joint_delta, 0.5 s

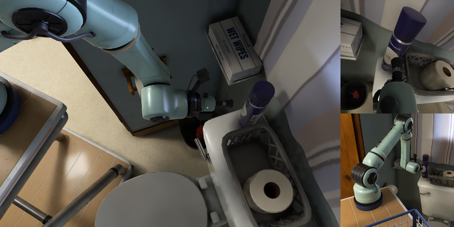R joints 65 55 11 116 0 -62 135, 569 -629 941, 54 -78 -32, -56 -62 55, 40. Camera 271 -658 1598, 29 23 -93, 46 -88 -8

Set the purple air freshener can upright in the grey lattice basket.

R503605503417452304499460
